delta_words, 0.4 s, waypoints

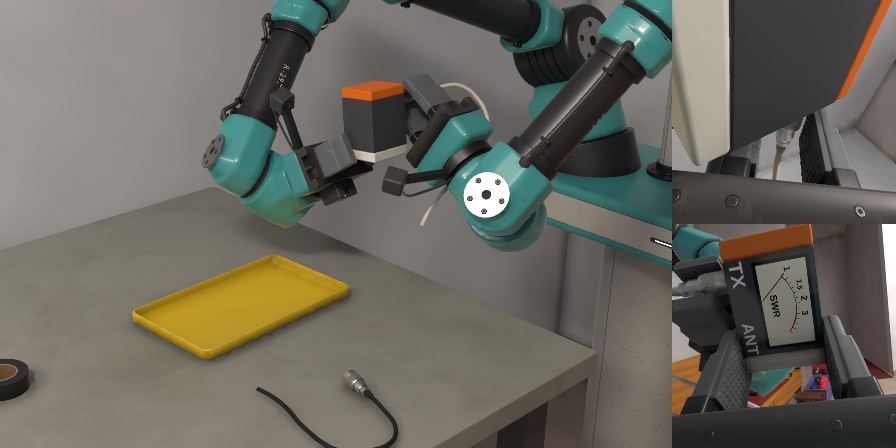R 37 434 1279, 57 -55 -61, -74 -1 -67, 55. L 97 379 1305, -56 -56 61, 38 -83 -41, 29. Camera 659, 0 39 92, 100 -1 0

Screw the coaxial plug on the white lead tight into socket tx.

R right 1 near 1 tipnear 1 cw 1 tipright 1 close 10 L right 0 tipaway 1 tipleft 1
